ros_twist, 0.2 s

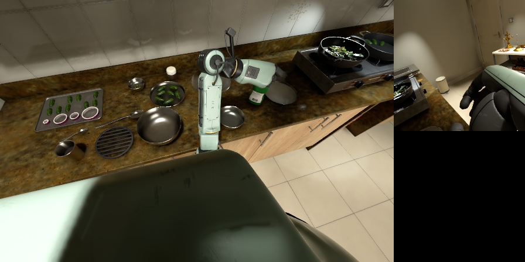R 430 496 1141, 66 47 -59, 66 -74 15, 16, tips 22 32 129, 23 81 130, 8 53 89, -14 48 80. Base. Head 76 58. Camera 47 67 1526, 13 51 -85, 97 -24 0

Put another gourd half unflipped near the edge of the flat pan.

twist: {linear: {x: 0.000, y: 0.000, z: 0.000}, angular: {x: 0.00, y: 0.00, z: 0.00}}
gripper: {position: 0.016}
thumb: {thumb_x: 0.000, thumb_y: 0.000, thumb_z: 0.000}
index: {index_x: 0.000, index_y: 0.000, index_z: 0.000}
middle: {middle_x: 0.000, middle_y: 0.000, middle_z: 0.000}
ring: {ring_x: 0.000, ring_y: 0.000, ring_z: 0.000}
cmd_vel: {linear: {x: -0.246, y: 0.001}, angular: {z: -0.03}}
head: {pan: 0.00, tilt: 0.00}
